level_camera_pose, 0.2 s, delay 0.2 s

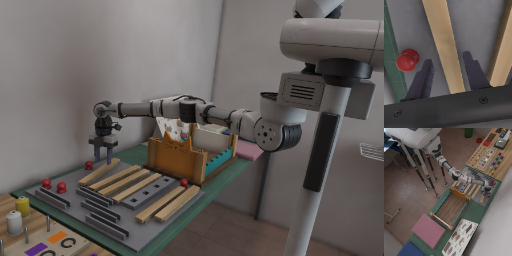R -331 495 1101, 0 100 0, 97 0 -26, 44. Base. Camera 1318, 3 27 96, 99 -10 0
R417624525500600500597500474044 B500500500

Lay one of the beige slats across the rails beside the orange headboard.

R416632522500600500597500474044
